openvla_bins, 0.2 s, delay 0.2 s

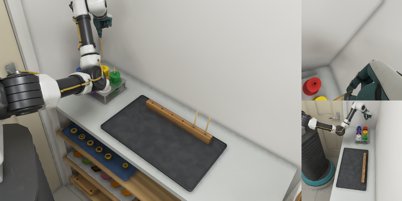R -236 -313 1312, -5 74 68, 2 -68 74, 0, tips 15 39 124, 17 55 125, 7 45 63, -10 43 56, -22 42 51. Base. Camera 1815, 5 -74 -67

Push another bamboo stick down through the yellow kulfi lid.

127 135 135 128 128 128 1 128 128 128 128 128 128 128 128 128 128 128 128 128 128 128 128 128 128
